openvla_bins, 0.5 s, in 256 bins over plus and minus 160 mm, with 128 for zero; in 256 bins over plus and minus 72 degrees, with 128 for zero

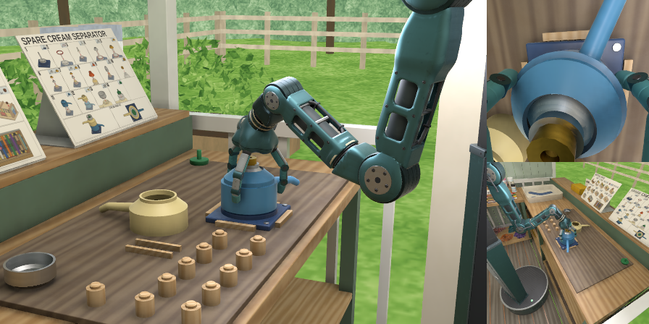R 14 52 1385, -11 91 40, 57 39 -72, 121, tips 0 -71 153, 59 34 153, -58 34 152. Base. Camera 491, 0 -97 -26

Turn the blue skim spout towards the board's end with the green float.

128 130 128 128 126 127 209 128 122 128 136 132 127 119 133 127 128 128 128
